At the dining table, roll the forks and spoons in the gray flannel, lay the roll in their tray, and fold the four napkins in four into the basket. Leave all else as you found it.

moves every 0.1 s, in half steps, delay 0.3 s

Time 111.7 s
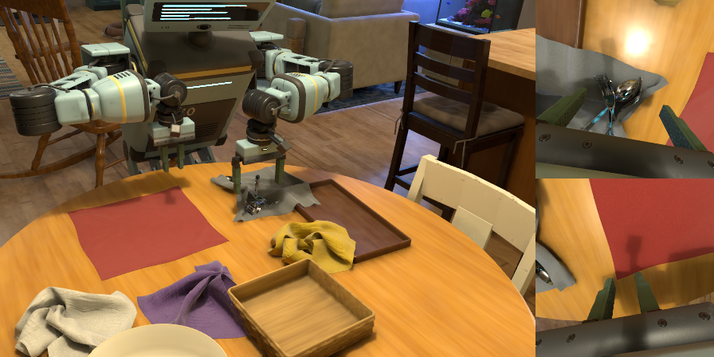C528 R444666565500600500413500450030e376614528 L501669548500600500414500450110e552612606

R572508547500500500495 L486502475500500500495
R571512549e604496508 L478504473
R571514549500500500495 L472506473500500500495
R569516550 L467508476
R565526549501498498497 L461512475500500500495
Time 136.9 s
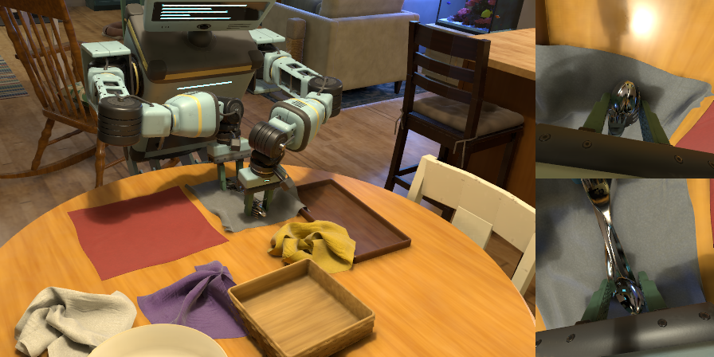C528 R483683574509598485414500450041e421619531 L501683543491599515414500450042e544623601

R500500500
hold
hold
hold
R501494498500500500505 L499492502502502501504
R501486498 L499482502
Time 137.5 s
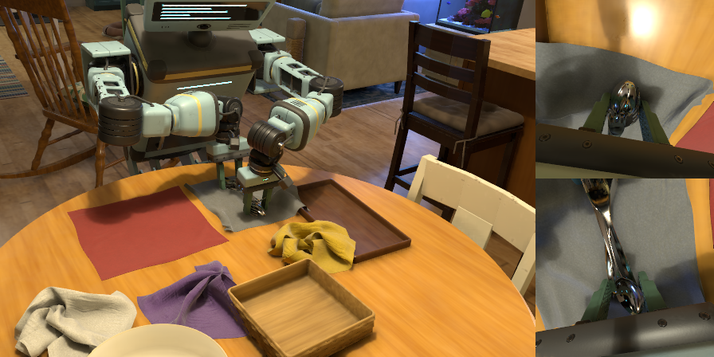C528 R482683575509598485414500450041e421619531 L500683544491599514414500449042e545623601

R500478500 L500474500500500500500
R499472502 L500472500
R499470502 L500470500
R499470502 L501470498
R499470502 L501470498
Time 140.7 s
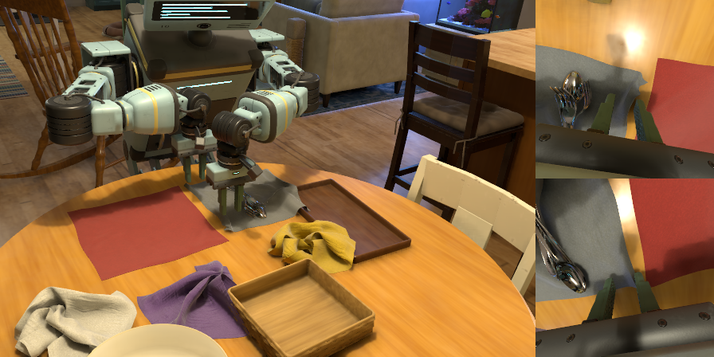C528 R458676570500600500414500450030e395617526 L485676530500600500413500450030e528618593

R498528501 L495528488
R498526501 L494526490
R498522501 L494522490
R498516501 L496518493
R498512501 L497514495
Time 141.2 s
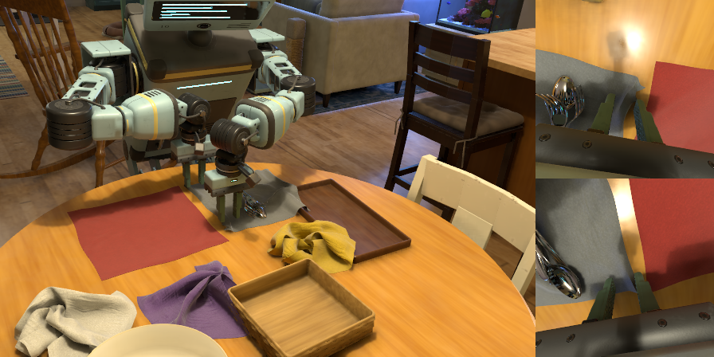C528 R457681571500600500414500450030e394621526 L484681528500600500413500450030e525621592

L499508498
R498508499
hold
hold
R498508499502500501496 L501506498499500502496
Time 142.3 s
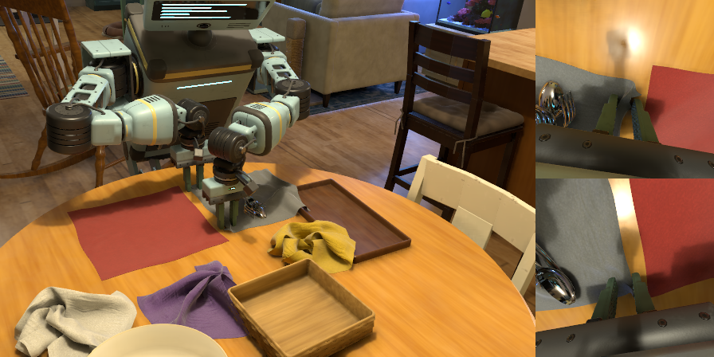C528 R457684571500600500414500450023e394623526 L483685526500600500413500450022e522623592

hold
R498508499500500500496 L500506500500500500496
hold
R498508499502500501497 L498506499500500500497
hold
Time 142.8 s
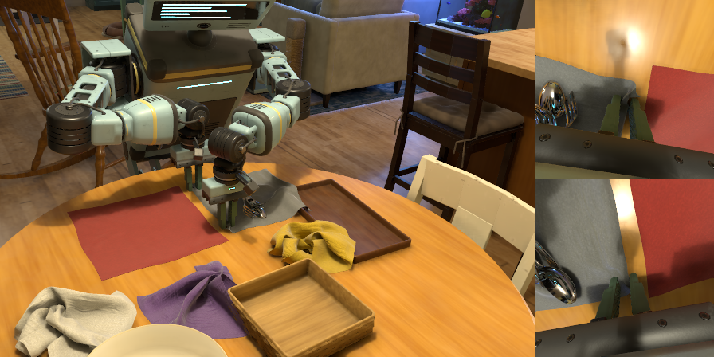C528 R457684571500600500414500450016e394623526 L483685526500600500413500450015e522623592

R500508500499500502497 L498506499499500502497
hold
R498508499500500500497
L501506498500498500497
hold
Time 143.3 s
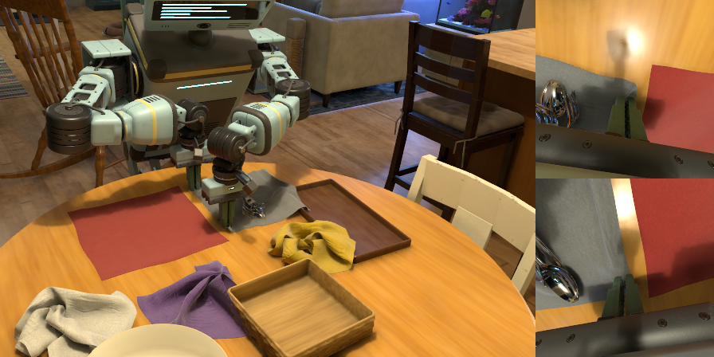C528 R457684571500600500414500450005e394623526 L483685526501600500413500450003e522623592

hold
L501506498500500500506
R496508499501502502506
hold
hold
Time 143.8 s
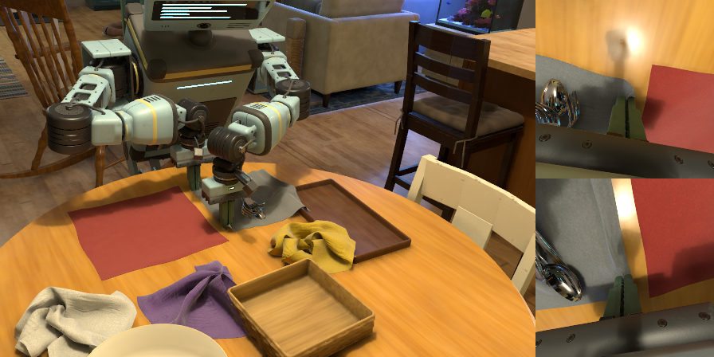C528 R457684571501600500414501449002e394623526 L483685526500600500414500450002e522623592

hold
hold
R498498499499500504500 L502496501499500502500e508490500
R500490500 L504486501499500504500
R505478504496500505500 L508472502496500505500
R509468507496500507500 L509464505496500507500
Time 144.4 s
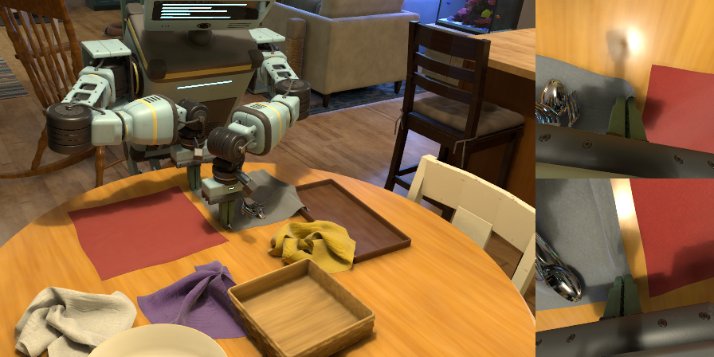C528 R457684571500600500413500450002e394623526 L483684526500600500414500450002e522623592

R512466508495500509500e537468502 L513464506495500509500
R514470508495500509500 L515466506495500509500
R516472509495500511500 L518468509493500510500
R518474511495500511500 L521472512493500510500
R521478512495500511500 L523474513495500511500
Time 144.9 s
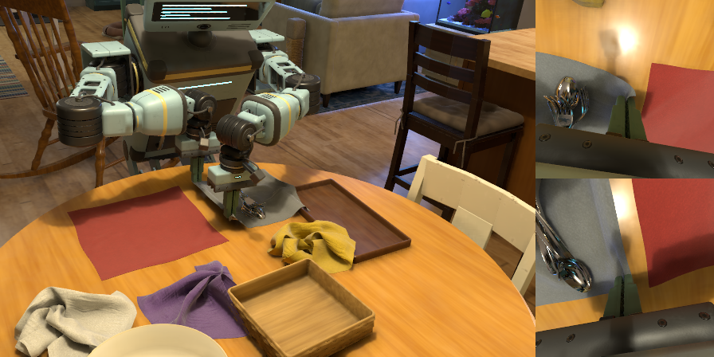C528 R459677572494600496414493450002e400618526 L485677527494600497414493450002e528619594

R525480515492500512500 L523478513494500513500
R527482516492500512500 L527482514492500512500
R529486516494500513500 L531486517492500512500
R529492516494500513500 L529490516492500512500
R529498516492500512500e559472527 L527494514494500513500e545504531
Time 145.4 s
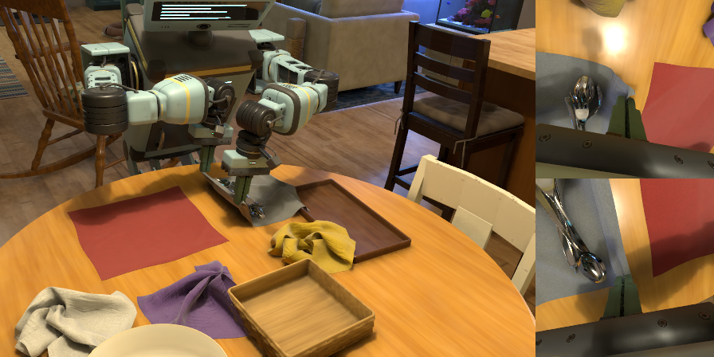C528 R465671575484598490415481451002e414612529 L491670530484598490415481451002e541618599

R528502518492500512500e558462531 L527498514494500513500
R530504519493500510500e555476532 L525500513492500512500
R529508516495500511500e550494529 L523504513493500510500
R527512516495500511500e548502528 L521504512493500510500
R523512513495500509500e542496528 L518502509495500509500
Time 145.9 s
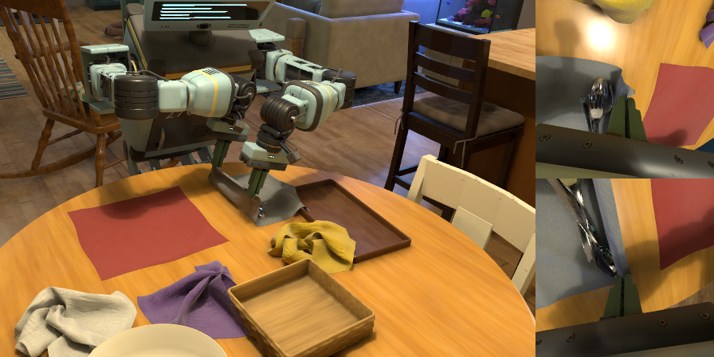C528 R473670580473595484418468453002e430606536 L498668535473595484418468452002e554619607

R520512512496500507500e533494524 L514504508496500507500
R512510508496500505500e524492519 L511504505496500505500
R509508507499500504500e520490518 L508504502497500503500
R505504504499500502500e508490508 L504502501499500502500
hold
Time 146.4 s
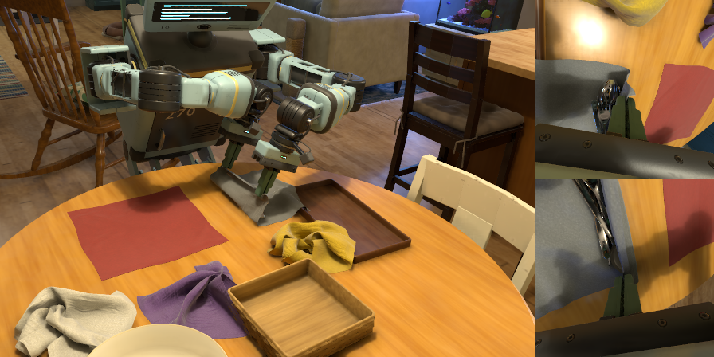C528 R479673584465591479421459454002e442604543 L503669538465591479421459454002e562623614

hold
hold
hold
R507502506504500495500 L507502504504500495500
R514504510508500488500 L514506508506500487500
R520508512512500480500 L520508510510500480500
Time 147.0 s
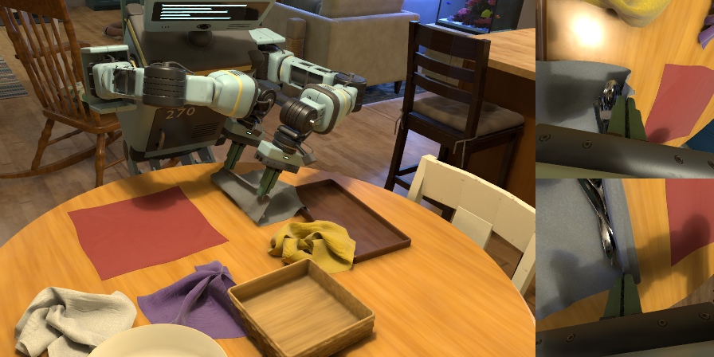C528 R480673584464591479422458455002e444603546 L504669538464591479422458454002e563624616

R520510512515500477500 L520510510513500477500
R516510511515500477500 L516510509515500477500
R512510508512500480500 L513510506512500480500
R509510505509500484500 L510508503509500484500
R505508504507500490500 L508506502506500487500
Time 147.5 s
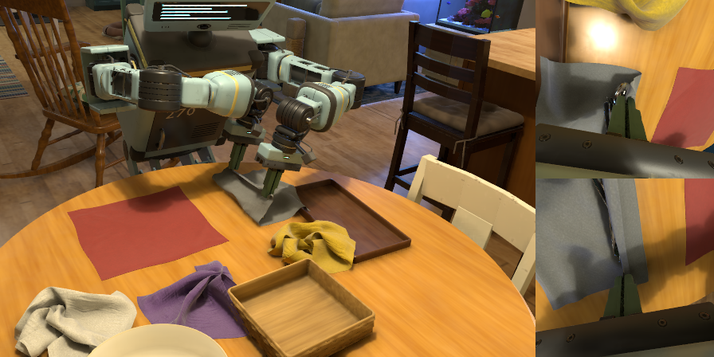C528 R483675586475596486417472452002e441605543 L507671540475596485417471452002e561621614

R501504502504500495500 L504504501
L500500500
hold
hold
R500500500504500495532 L500500500504500495532
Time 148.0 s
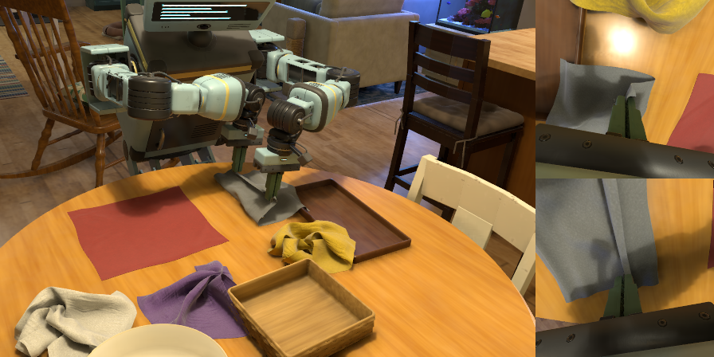C528 R486677587488599493414486450002e437607539 L509673541488599493414486451002e557618610

R500500500507500490500 L500500500507500490500
R500500500508500488500 L498500499508500488500
R500500500508500488500 L500502500508500488500
R500500500507500490500 L502502501505500489500
R500498500505500491500e485498494 L500500500505500491500
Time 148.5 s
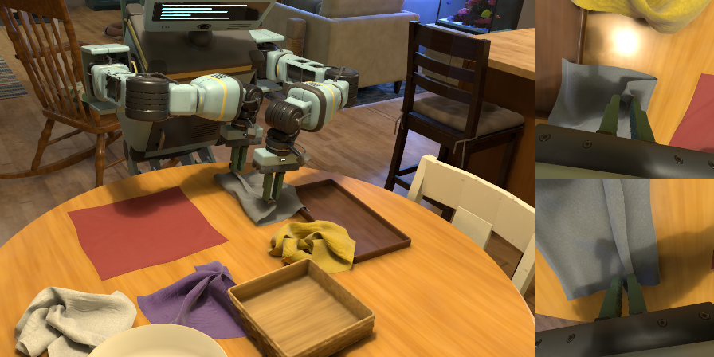C528 R486677588492600495414490450017e434608538 L509673541492600495414490450024e555617609

hold
hold
hold
hold
R514502508500500500496 L513500506
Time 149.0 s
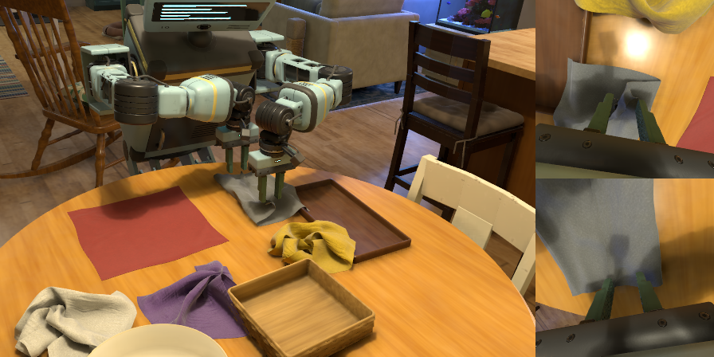C528 R486676588500600500414500450034e430608535 L509673541500600500413500450034e551616605

R530502519 L530500512e524496519
R546502529 L546498521e532492526
R553502534 L551496527
R555502532 L554494530
R554500530 L554492530
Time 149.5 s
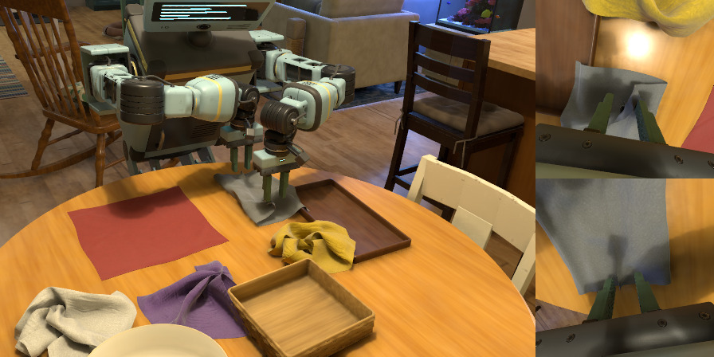C528 R489677589500600500414500450030e433609537 L512673542500600500413500450034e554616607

R549500526 L548490528
R542502522 L541492524
R531502515 L533492517
R522502510 L523494513
R511500505
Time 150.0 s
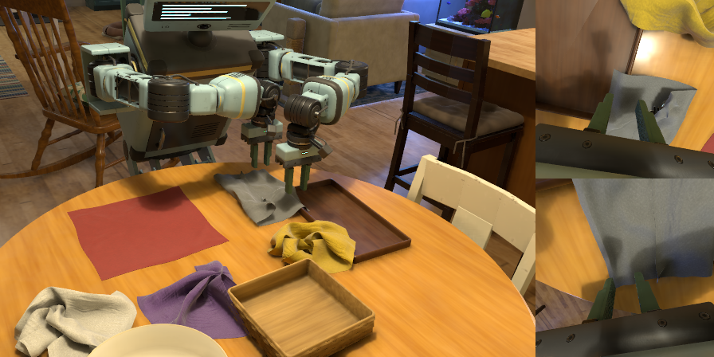C528 R504677598500600500414500450030e446610546 L527671551500600500413500450034e564615617

hold
L500500500
hold
hold
hold
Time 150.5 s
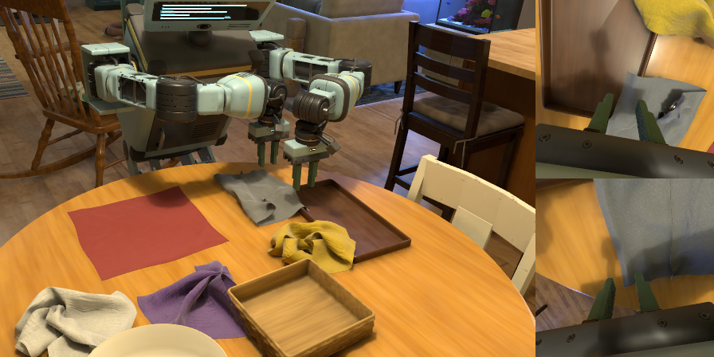C528 R507677600500600500414500450030e450611549 L531670553500600500413500450034e567615621

R497512503e500500500
R492522506e502506501
R492528508e502512501 Le500492500
R492528508e502514501
R492524508e502510501
R494518507
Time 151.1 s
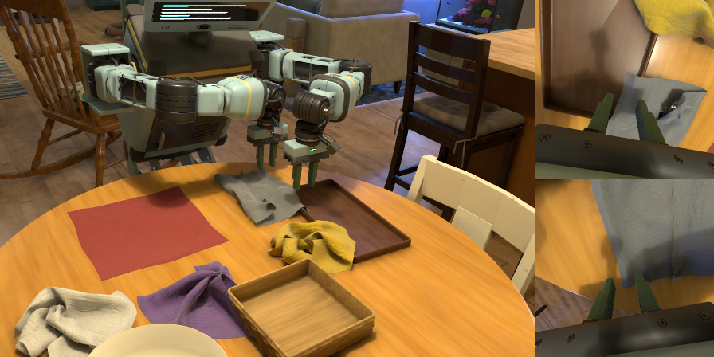C528 R507680601500600500414500450030e450612549 L531670553500600500413500450034e567615621

R497510503
R498508501502500501500
hold
hold
R498508501500500500496
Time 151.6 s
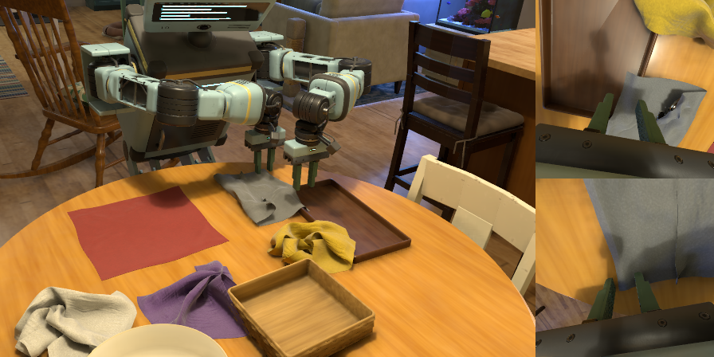C528 R505684602500600499414500450030e451614549 L531670553500600500413500450034e567614621

hold
hold
R500508500
hold
R500508500500500500496
hold
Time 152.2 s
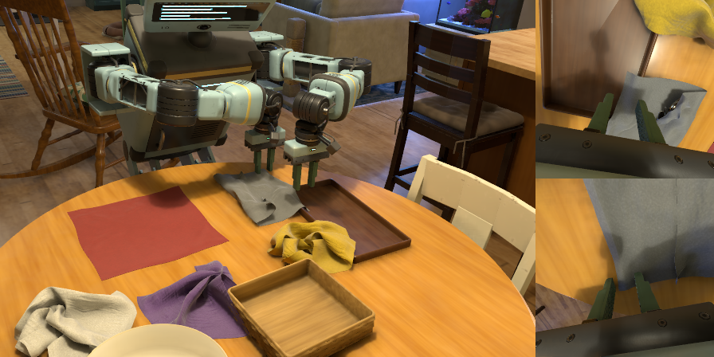C528 R505684602500600500414500450030e451614549 L531670553500600500413500450034e567614621

R502508501502500499496
hold
R502508501501500498496
hold
R500508500500500500496
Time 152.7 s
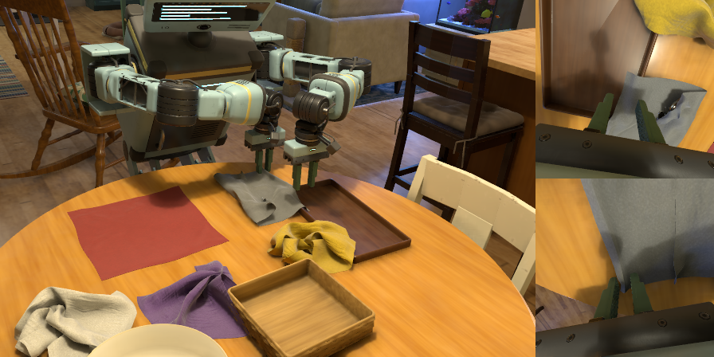C528 R505684602499600500414499450019e451614549 L531670553500600500413500450034e567614621

hold
R502508501501500498497
hold
R502508501500500500497
hold
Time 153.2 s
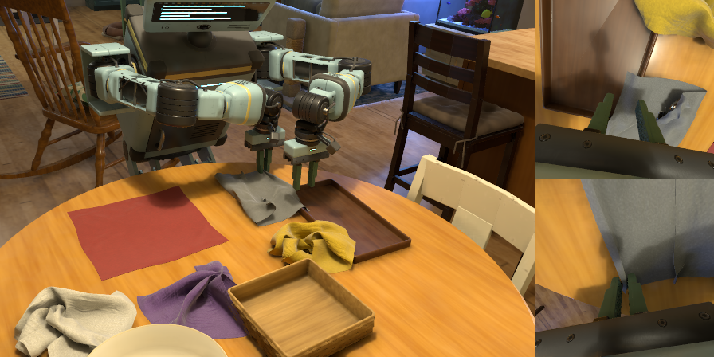C528 R505684602500600500414500450011e451614549 L531670553500600500413500450034e567614621

R500508500
hold
hold
hold
Re499528498
Re494544492
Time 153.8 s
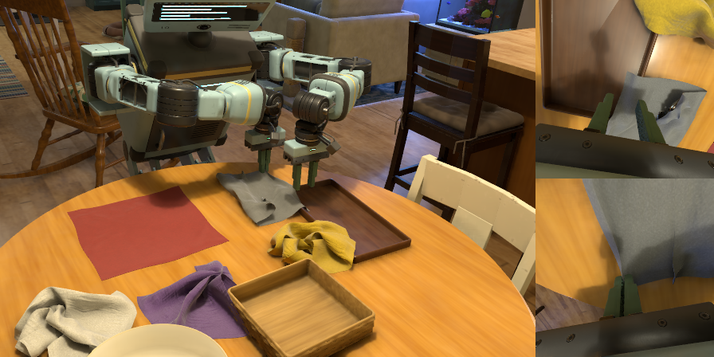C528 R505684602500600500414500450002e451614549 L531670553500600500413500450034e567614621

R500508500501500498500e495544495 L499500502
R500504500495500496500e500522500 L494498513
R500500500488500492500 L491494526
R499496502482500489500 L486494542
R500494500477500487500 L480496550
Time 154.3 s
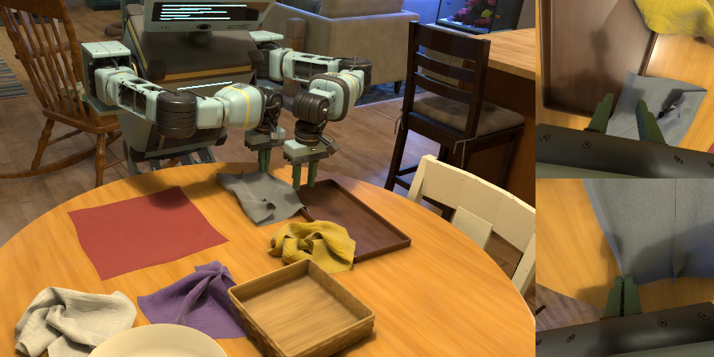C528 R505684602500600500414500450002e450620548 L531670553500600500413500450034e567614621

R500492500477500487500 L477498554
R500494500477500487500 L477502554
R500496500482500489500 L478508550
R499498502486500492500 L479516546
R501498498489500495500 L483524533
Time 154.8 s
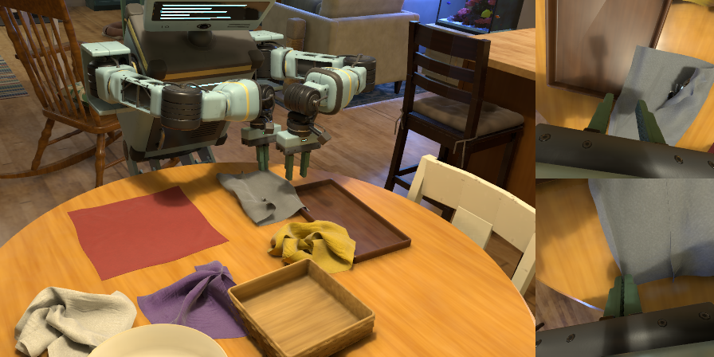C528 R505683602511598482413500450002e453617551 L526669565500600500413500450034e571613627

R501500498491500495500e505504505 L491528518e503506503
R500500500 L496526507
L498522501
hold
L500504500
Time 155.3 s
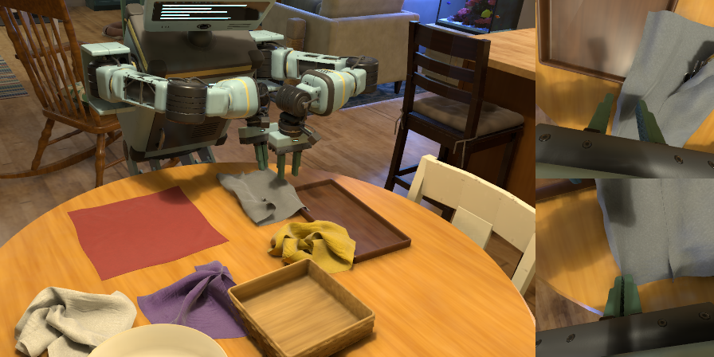C528 R505682602517594471414500450002e455614554 L522673574500600500413500450034e574615630

hold
hold
L500510500
L498518499
L498526499
L499528498
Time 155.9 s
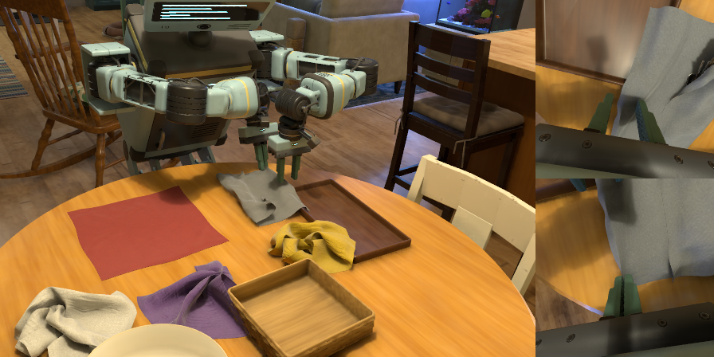C528 R505682602517594470414500450002e455615554 L521676574500600500413500450034e574616630

L499526498
L500522500
L500518500
L500514500
hold
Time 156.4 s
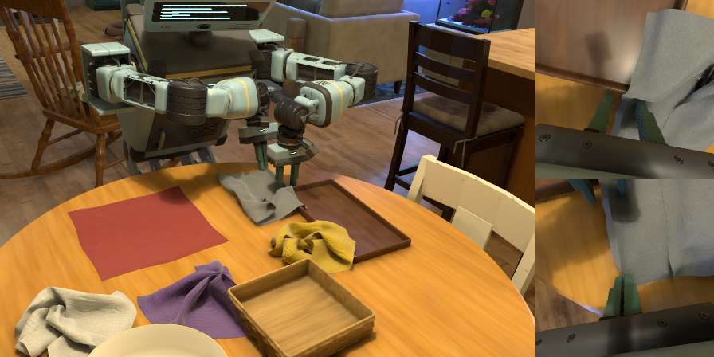C528 R505682602517594470414500450002e455615554 L521683574500600500413500450034e574619630

L500506500
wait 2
L500506500500498500496
hold
L502506501501500498496
hold
L502506501501500498496
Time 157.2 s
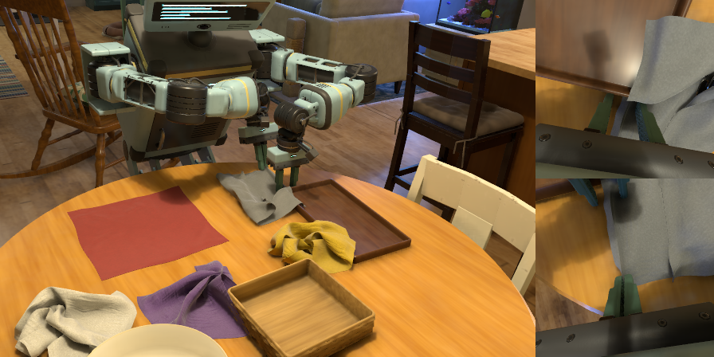C528 R505682603517594470413500450002e455615554 L521685574499600500414499450030e574621630

hold
L502506501501500498496
hold
L504506501501500498496
hold
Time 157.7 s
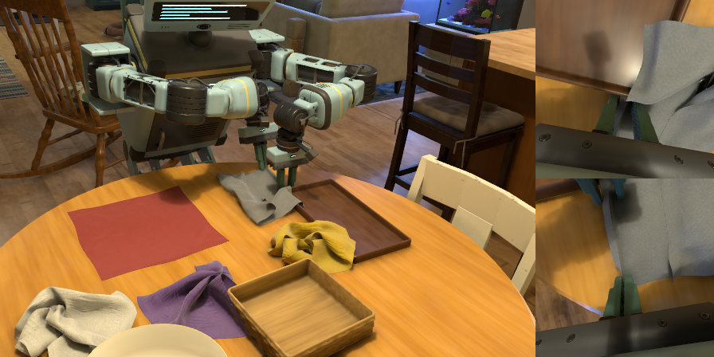C528 R505682603517594470413500450002e455615554 L521685574500600499414499450023e573621630

L503506503502500501496
hold
L502506501501500498497
hold
L502506501501500498497
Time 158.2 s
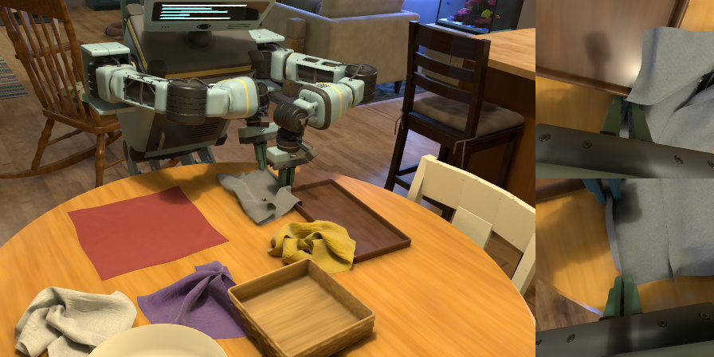C528 R505682602517594470414500450002e455615554 L521685574500600500413499450012e573621630

hold
hold
hold
R498492499502500501497 L502494501502500501500
R497482497504500501500 L498480499504500501500
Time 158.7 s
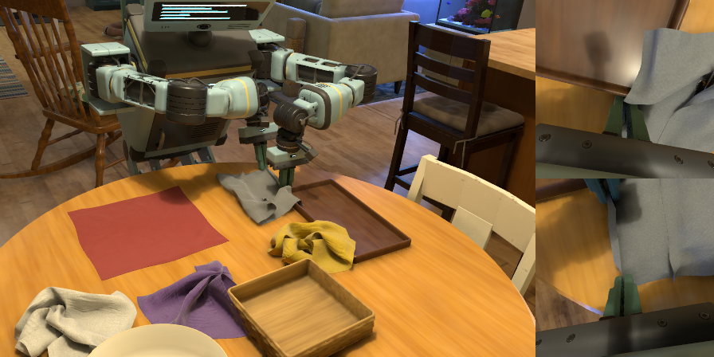C528 R505682603517594470414500450002e455615554 L521685574500600500413500450008e573621629

R493474496504500501500 L495466496506500502497
R491470495505500504504 L490458493505500504500
R486468492507500504500 L486456490505500504500e491474487
R484468489507500504500 L484458489507500504504e486474482
R479468488507500504500 L479460488507500504500
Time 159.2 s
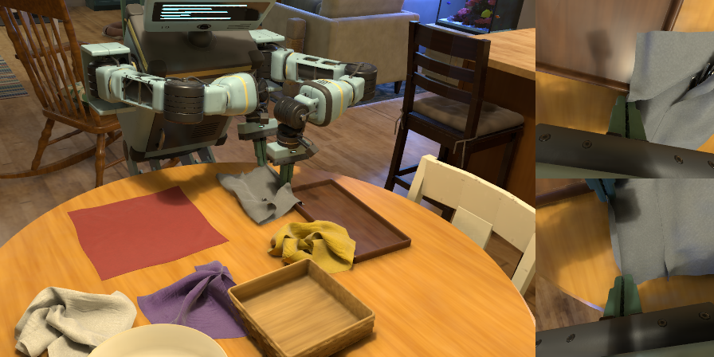C528 R504678602516595473413500450002e454613553 L520680573499600503413500450002e573619629

R475468487507500504500 L475462485507500504500
R469470483507500504500 L474466482507500504500
R468472481505500504500 L470470481507500504500
R466476480505500504500 L468476481505500504500
R462480479505500505500 L465480478505500504500
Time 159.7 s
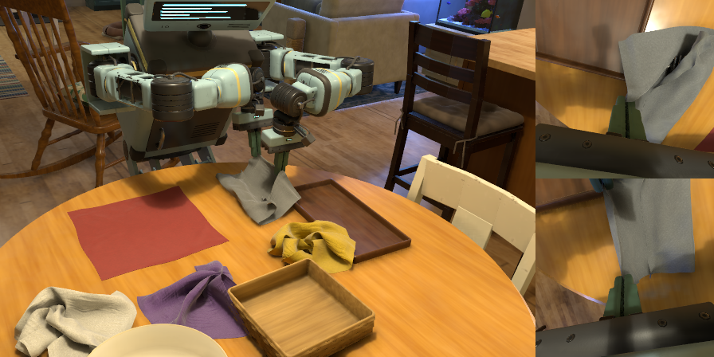C528 R499669599513597479413501450002e448610547 L515669570495599509414500450002e569614623

R460486479505500504500 L463486477505500504500
R460494478505500504500 L461492477506500502500
R460500479 L461498477
R458504478 L461504477e468496472
R458510478 L461508477e470500475
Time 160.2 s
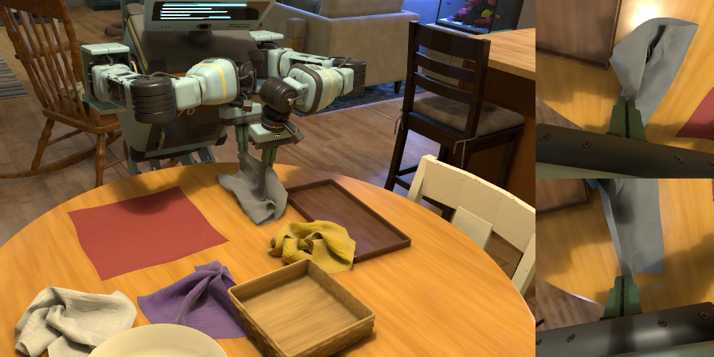C528 R489664593510598484414500450002e438609540 L506663564492599514414500450002e562612615

R458512478 L461510475e468502474
R460516479e457504482 L461514475e468506474
R464518480 L463518477e467508476
R467524483 L466524480e470512479
R471530486 L472528482e474514482
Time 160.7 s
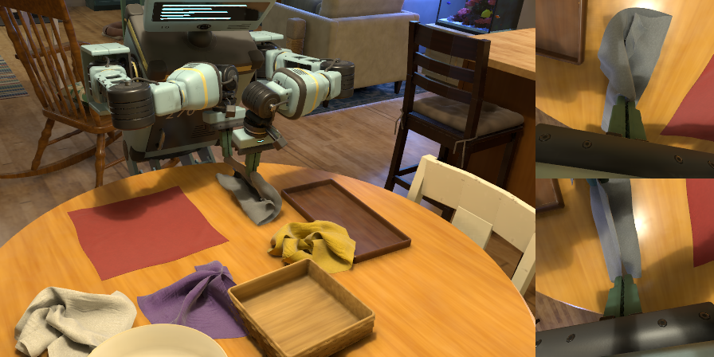C528 R478666587509598485413500450002e427611534 L495665557492598515414501450002e552612607

R477528487 L477526485
R484526491 L480524488
R489522495 L488522492
R491516495 L491516493
R494508498
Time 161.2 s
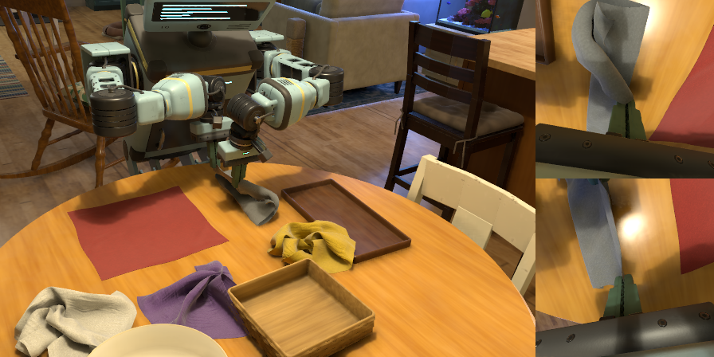C528 R470673582509598485413500450002e418614530 L487671553492598515414501450002e545615601

hold
hold
hold
hold
hold
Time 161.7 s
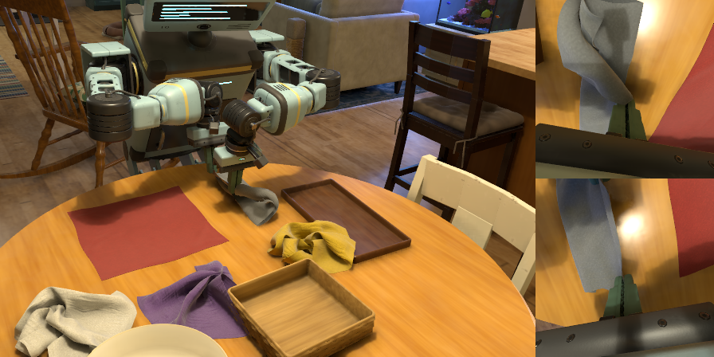C528 R469676581509598485413500450002e416616529 L485674552492598515414501450002e542617600

hold
hold
hold
R494502498 L495502496
R489506495 L490506493
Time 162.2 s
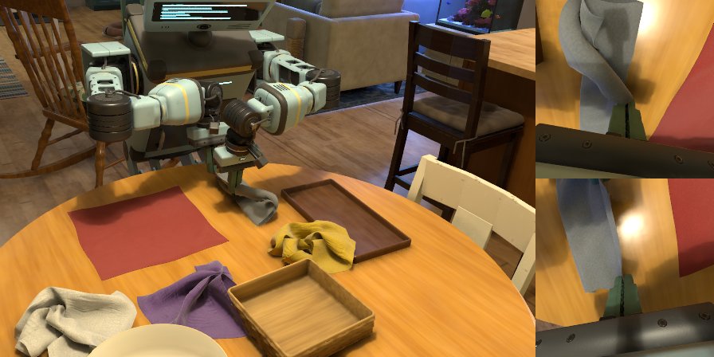C528 R469676581509598485413500450002e416616529 L485674552492598515414501450002e542617600

R484510491 L484512489
R482512491 L484516489
R482516491 L484518489
R486518492 L486518492
R489516495 L490518493
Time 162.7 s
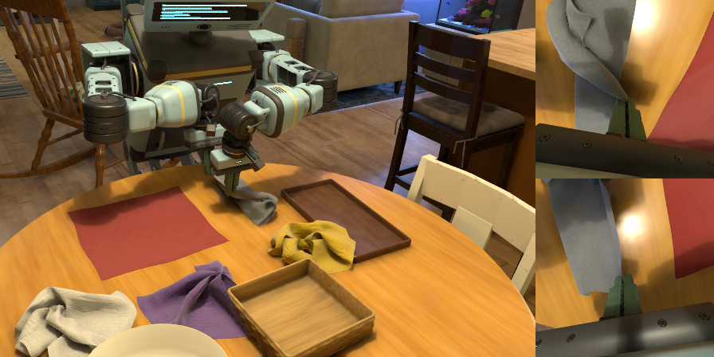C528 R466677580509598485413500450002e413617528 L483676550492598515414501450002e540618599

R492514498 L493518494
R496512499 L495514496
R498510499 L497510497
L499506498
hold
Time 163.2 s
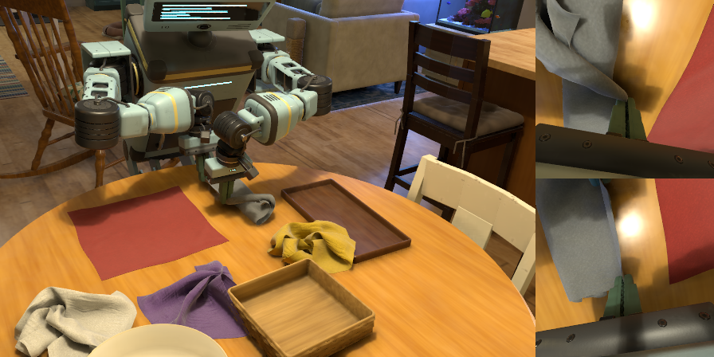C528 R463681578509598485414500450002e409620527 L480680549492598515414501450002e537621597

hold
hold
hold
hold
L501482498500500500518
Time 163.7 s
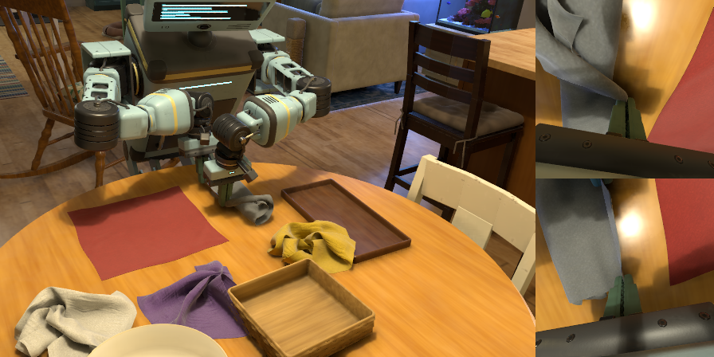C528 R463682578509598485413500450002e409621527 L479682548492599515414501450002e536622597

L501464498498500499500
L505448497494500498500e507460504
L514444496493500496500e510456507
L531452494489500495500
L547468496490500493500
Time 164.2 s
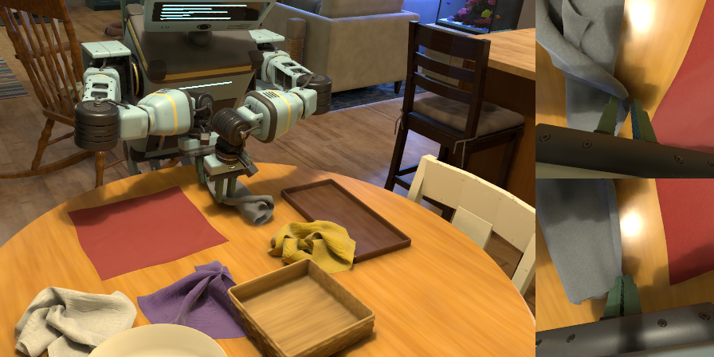C528 R463682578509598485414500450002e409621527 L479677548492599514414500450020e536620597

L560482502490500493500
L562492507491500495500
L563498511495500496500
L561498513495500496500
L555500511
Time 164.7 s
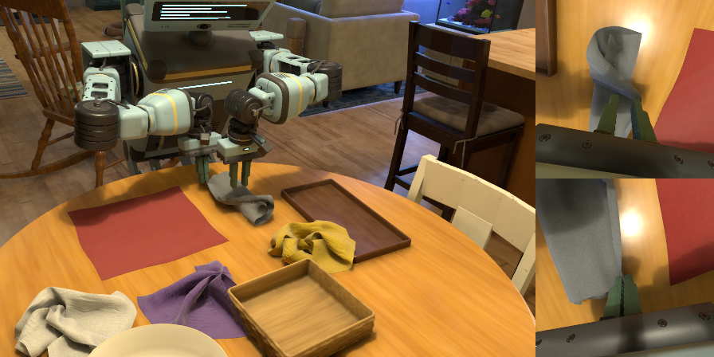C528 R463682578509598485414500450002e409621527 L491668548498600504414500450020e543612601

L545500510496500499500e532492526
L535500508
L525498507499500498500
L512500503
L504500501
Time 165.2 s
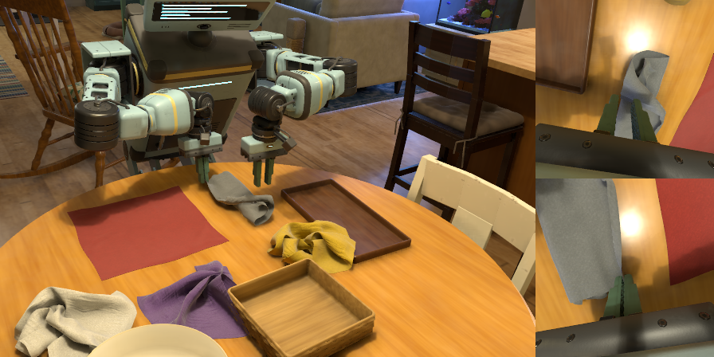C528 R463682578509598485413500450002e409621527 L505668551499600500414500450020e555611609

hold
hold
L484500498502500501480
L468500497503500503500
L453502497507500504500
L444502499509500505500
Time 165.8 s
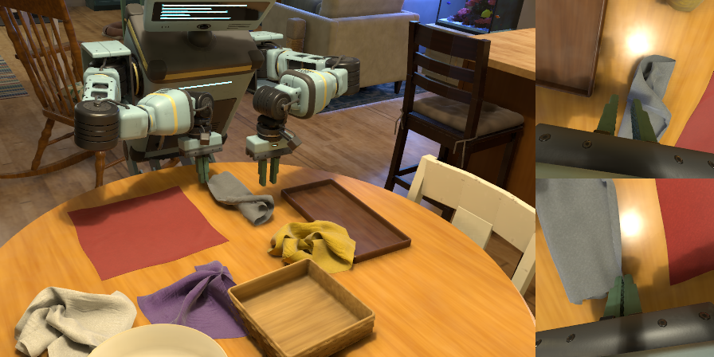C528 R463682578509598485413500450002e409621527 L507667551500600500414500450019e557610610

L440502500509500505500
L440504498509500507500
L440510500510500507500
L444518501510500507500
L456530500509500505500e466514480
